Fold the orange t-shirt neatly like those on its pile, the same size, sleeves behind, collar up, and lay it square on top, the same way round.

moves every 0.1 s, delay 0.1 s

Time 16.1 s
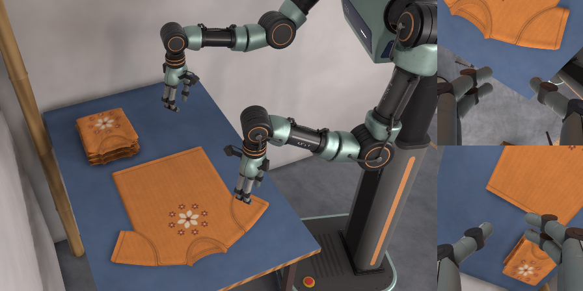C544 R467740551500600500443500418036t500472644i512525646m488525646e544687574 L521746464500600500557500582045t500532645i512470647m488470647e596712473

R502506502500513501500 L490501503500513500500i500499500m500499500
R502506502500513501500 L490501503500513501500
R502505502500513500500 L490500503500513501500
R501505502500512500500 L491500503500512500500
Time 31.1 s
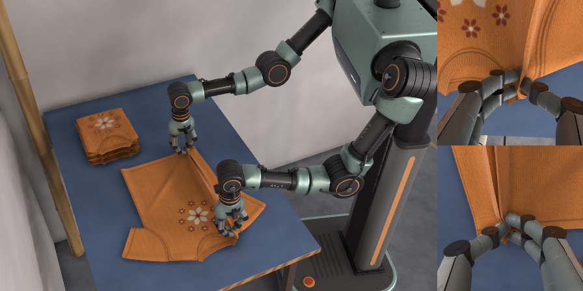C544 R468790553500600500409500458000t500490644i512502646m488503646e544723576 L507790465500600500591500542000t500520643i512504644m488503644e585744476

R501485501 L500485499
R501484501500500501500 L501484500
R501483501500500502500 L501484500499500501500
R502484501499500502500 L501483500499500503500
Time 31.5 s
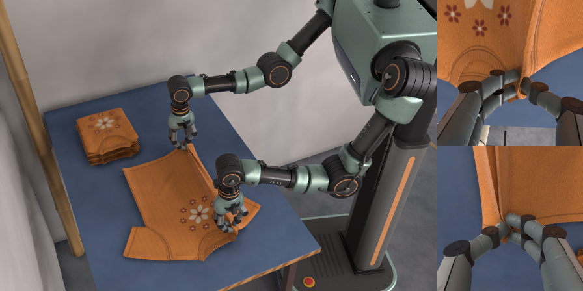C544 R468784553499600500409499458000t500490644i512502646m488503646e546725576 L506785465499600499591501542000t500520643i512504644m488503644e584744476

R502484501498500503500 L501483501498500504500
R502483501498500504500 L501482501498500504500
R501482501498500505500 L502483501498500505500
R501482500497500506500 L501482500497500506500
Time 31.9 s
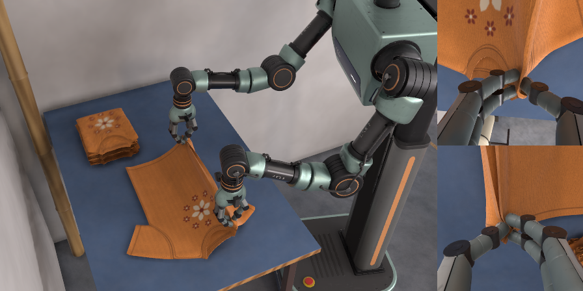C544 R468777553494600497409493458000t500490644i512502646m488503646e549727575 L506778465493600497590508542000t500520643i512504644m488503644e586745477

R501486500498500505500 L501482500497500506500
L501482501497500506500
R501497501 L502489501
L501495501
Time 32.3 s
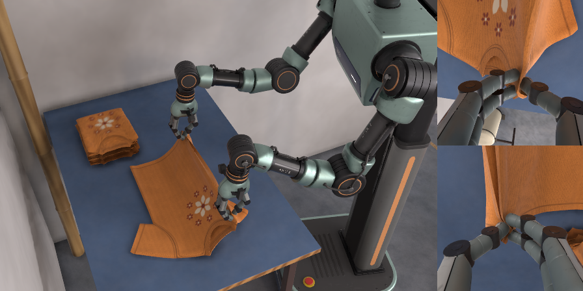C544 R468774552489599495410488459000t500490644i512502646m488503646e551729575 L506772465485599493589516542000t500520643i512504644m488503644e588745478

hold
hold
hold
hold
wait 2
